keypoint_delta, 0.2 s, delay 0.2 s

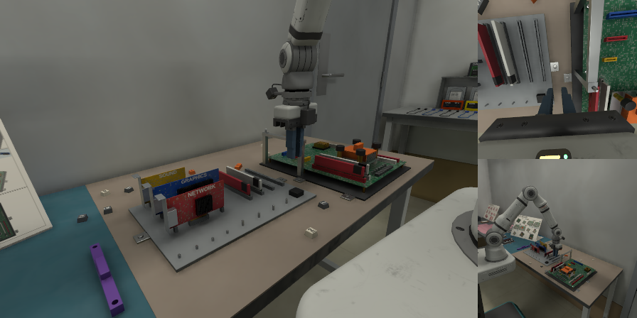R 135 185 590, 0 100 0, 77 0 64, 16. Base. Camera 268, -1 32 95, 100 3 0

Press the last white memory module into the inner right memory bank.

R395501493 B500500500
